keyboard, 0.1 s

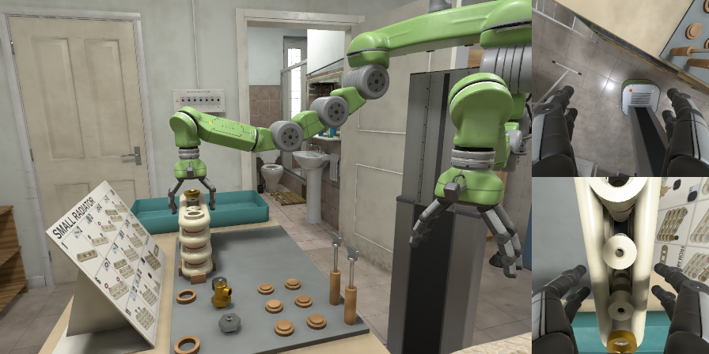R -228 283 907, 0 100 0, -97 1 -25, 96, tips 18 -56 147, 18 56 146, -18 56 146, -18 -56 147. L 338 248 505, 0 100 0, -64 0 77, 126, tips 18 74 147, 18 -74 147, -18 -74 147, -18 74 147. Base. Camera 458, 0 21 98, 100 2 0

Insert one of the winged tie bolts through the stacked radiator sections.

R> r11 x1 thumb 0 2 0 index 0 -2 0 middle 0 -2 0 ring 0 1 -1
